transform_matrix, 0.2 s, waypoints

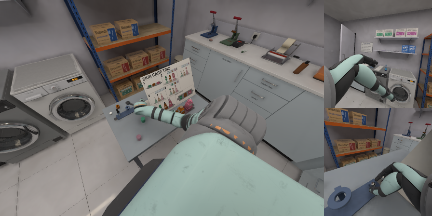R 527 -331 32, 57 16 -81, 27 -96 0, 11, tips 13 23 105, 13 56 106, 5 37 62. L 285 453 470, 65 -61 -46, -76 -51 -40, 81, tips 13 10 103, 18 -89 104, 3 -89 105. Base. Head -49 51. Camera 45 -56 657, 41 -47 -78, -75 -66 1
right matrix: 0.779 0.270 0.567 0.527 0.218 -0.963 0.158 -0.331 0.588 0.000 -0.809 0.032; gripper: 0.011; thumb: 0.013 0.023 0.105; index: 0.013 0.056 0.106; middle: 0.005 0.037 0.062
left matrix: -0.005 -0.762 0.648 0.285 -0.610 -0.511 -0.606 0.453 0.793 -0.398 -0.462 0.470; gripper: 0.081; thumb: 0.013 0.010 0.103; index: 0.018 -0.089 0.104; middle: 0.003 -0.089 0.105
base: 0.000 0.000 0.000
head: -0.848 0.891

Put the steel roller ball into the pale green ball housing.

right matrix: 0.778 0.269 0.567 0.531 0.217 -0.963 0.158 -0.330 0.589 0.000 -0.808 0.028; gripper: 0.010; thumb: 0.012 0.024 0.104
left matrix: -0.007 -0.761 0.649 0.284 -0.612 -0.510 -0.604 0.453 0.791 -0.401 -0.462 0.470
head: -0.847 0.891
